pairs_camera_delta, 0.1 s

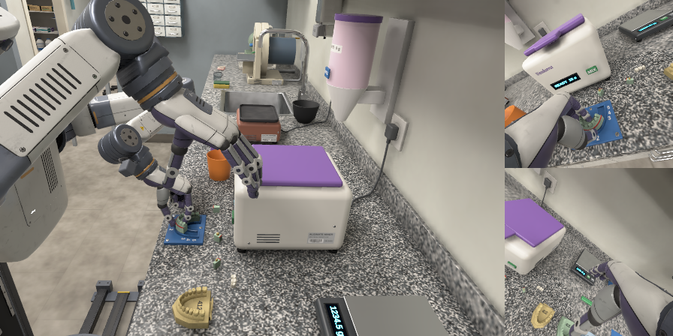R -60 19 487, -5 89 46, 100 1 7, 96, tips 15 -12 123, 21 106 124, 4 106 125, -13 107 122, -28 104 102. L -177 125 820, 4 95 31, -97 11 -23, 4, tips 15 -34 124, 16 -61 125, 7 -45 62, -10 -42 56, -22 -41 51. Camera 529, 5 -89 -46

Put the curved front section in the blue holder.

R: position x=+0 y=+0 z=+0 | L: position x=+0 y=+4 z=+2 grip=-4 thumb thumb_x=+1 thumb_y=-12 thumb_z=-4 index index_x=+2 index_y=+12 index_z=-4 middle middle_x=+0 middle_y=+0 middle_z=+0 ring ring_x=+0 ring_y=+0 ring_z=+0 little little_x=+1 little_y=+0 little_z=+1
